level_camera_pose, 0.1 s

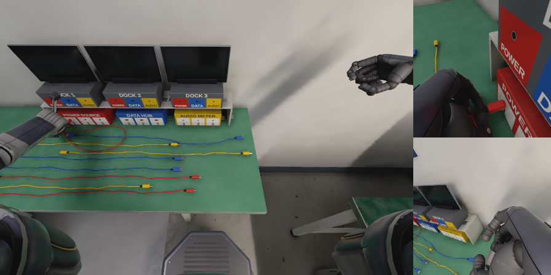R 383 275 369, -81 56 -16, -19 0 98, 11, tips 17 29 107, 18 66 108, 6 43 74, -10 40 66, -22 39 60. L -628 589 486, 0 86 51, 100 0 0, 0, tips 17 -37 105, 19 -52 107, 7 -43 67, -9 -40 60, -21 -40 54. Base. Head 0 54. Camera 1416, 0 81 59, 100 0 0
R596569342419556484481500598011t500500500i500500500m500500500r500500500l500500500 L343647372500586551600500500000t500500500i500500500m500500500r500500500l500500500 B500500500 E500500

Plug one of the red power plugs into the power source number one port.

R596569342419556484481500598012i500499500 L344647373500586551600498503000t501492496i502508495m500500497r499500497l500500499 E499499
